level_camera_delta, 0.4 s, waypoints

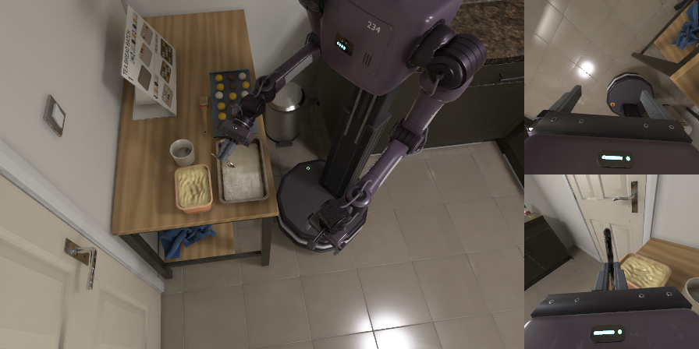R -129 991 619, -50 36 -78, -81 12 58, 9. L 205 1089 368, 1 100 0, -68 0 73, 110. Base. Camera 2014, 1 87 49, 100 -1 0

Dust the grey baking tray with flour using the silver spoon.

R412500547509530496491 L500500500500500500500 B500500500
